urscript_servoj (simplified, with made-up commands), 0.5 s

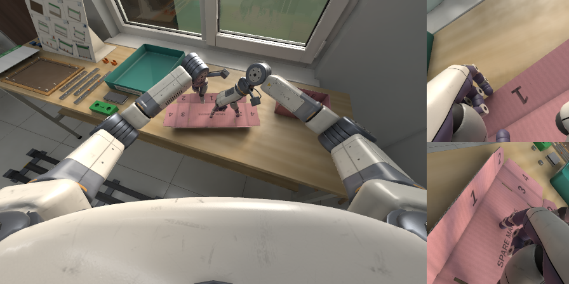R joints 57 29 -60 86 -94 72 135, 544 -49 12, 0 1 -100, 0 100 1, 73, tips 14 -14 122, 19 105 124, 6 44 74, -10 40 66, -21 39 60. L joints 57 14 -56 80 30 -85 48, 644 46 18, -11 1 -99, -99 0 11, 32, tips 16 -16 107, 15 -84 108, 6 -44 74, -10 -40 66, -21 -39 60. Torso joints 553. Base. Head 0 60. Camera 113 -1 517, 50 0 -87, 0 -100 0
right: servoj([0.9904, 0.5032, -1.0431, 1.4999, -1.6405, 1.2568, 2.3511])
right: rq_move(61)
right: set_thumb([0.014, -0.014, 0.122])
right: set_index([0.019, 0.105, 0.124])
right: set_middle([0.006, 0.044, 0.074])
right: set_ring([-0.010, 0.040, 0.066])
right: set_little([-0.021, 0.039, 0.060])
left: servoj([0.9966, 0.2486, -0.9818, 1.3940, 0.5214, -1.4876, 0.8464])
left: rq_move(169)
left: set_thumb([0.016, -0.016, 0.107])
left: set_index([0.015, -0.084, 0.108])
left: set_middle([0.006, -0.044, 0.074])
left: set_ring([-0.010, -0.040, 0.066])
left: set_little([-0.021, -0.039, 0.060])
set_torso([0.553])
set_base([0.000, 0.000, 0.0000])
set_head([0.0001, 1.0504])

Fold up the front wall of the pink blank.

right: servoj([0.9840, 0.4872, -1.0695, 1.4638, -1.6716, 1.2541, 2.3435])
right: rq_move(101)
right: set_thumb([0.011, -0.007, 0.123])
right: set_index([0.012, 0.091, 0.127])
right: set_little([-0.021, 0.039, 0.061])
left: servoj([1.0046, 0.2804, -0.9908, 1.5009, 0.5404, -1.5528, 0.8905])
left: rq_move(197)
left: set_index([0.018, -0.062, 0.103])
set_torso([0.551])
